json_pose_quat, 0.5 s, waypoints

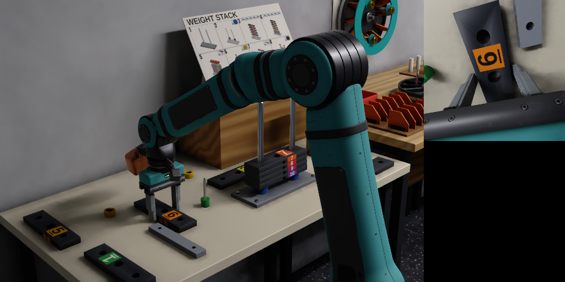R 711 40 17, 0 0 -100, -6 100 0, 65. Camera -451 761 719, 74 -57 -35, -61 -79 -3
{"arm": {"position": [0.711, 0.040, 0.017], "rotation": [0.001, 0.031, -1.000, 0.000], "gripper": 0.065}}

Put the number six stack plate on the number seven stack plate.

{"arm": {"position": [0.711, 0.039, 0.013], "rotation": [-0.002, 0.031, -1.000, 0.002], "gripper": 0.046}}
